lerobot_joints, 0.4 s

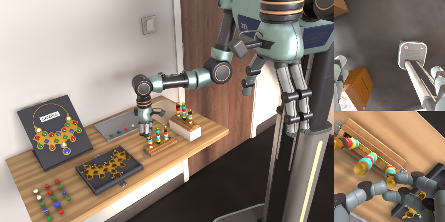R joints 9 -4 86 -4 -95 -61, 470 -209 80, 0 0 -100, 48 87 0, 0, tips 0 -11 130, 12 14 132, -12 -3 127. L joints 16 99 129 -73 97 -52, 349 385 495, 0 0 -100, 0 -100 0, 126, tips 0 75 145, 12 -74 147, -12 -74 147. Torso joints 896. Base. Camera 630 745 739, -22 -84 -49, -95 29 -8
{"right_j1.pos": 9.4, "right_j2.pos": -4.1, "right_j3.pos": 85.9, "right_j4.pos": -3.9, "right_j5.pos": -95.4, "right_j6.pos": -60.7, "right_grip.pos": 0, "right_thumb_x.pos": 0.0, "right_thumb_y.pos": -10.6, "right_thumb_z.pos": 129.7, "right_index_x.pos": 11.5, "right_index_y.pos": 14.3, "right_index_z.pos": 131.9, "right_middle_x.pos": -11.5, "right_middle_y.pos": -2.7, "right_middle_z.pos": 126.8, "left_j1.pos": 16.3, "left_j2.pos": 99.2, "left_j3.pos": 128.5, "left_j4.pos": -72.7, "left_j5.pos": 97.1, "left_j6.pos": -51.7, "left_grip.pos": 100, "left_thumb_x.pos": 0.0, "left_thumb_y.pos": 75.1, "left_thumb_z.pos": 145.4, "left_index_x.pos": 11.5, "left_index_y.pos": -74.1, "left_index_z.pos": 146.5, "left_middle_x.pos": -11.5, "left_middle_y.pos": -74.1, "left_middle_z.pos": 146.5, "t1.pos": 896.2, "forward.pos": 0.0, "left.pos": 0.0, "turn_left.pos": 0.0}

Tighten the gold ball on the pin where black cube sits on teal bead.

{"right_j1.pos": 9.4, "right_j2.pos": -4.1, "right_j3.pos": 85.9, "right_j4.pos": -3.9, "right_j5.pos": -95.4, "right_j6.pos": -60.5, "right_grip.pos": 5, "right_thumb_x.pos": 0.0, "right_thumb_y.pos": -14.9, "right_thumb_z.pos": 129.8, "right_index_x.pos": 11.5, "right_index_y.pos": 18.7, "right_index_z.pos": 132.0, "right_middle_x.pos": -11.5, "right_middle_y.pos": 1.5, "right_middle_z.pos": 127.1, "left_j1.pos": 16.3, "left_j2.pos": 99.1, "left_j3.pos": 128.5, "left_j4.pos": -72.8, "left_j5.pos": 97.1, "left_j6.pos": -51.7, "left_grip.pos": 100, "left_thumb_x.pos": 0.0, "left_thumb_y.pos": 75.1, "left_thumb_z.pos": 145.4, "left_index_x.pos": 11.5, "left_index_y.pos": -74.1, "left_index_z.pos": 146.5, "left_middle_x.pos": -11.5, "left_middle_y.pos": -74.1, "left_middle_z.pos": 146.5, "t1.pos": 896.2, "forward.pos": 0.1, "left.pos": 0.0, "turn_left.pos": 0.0}
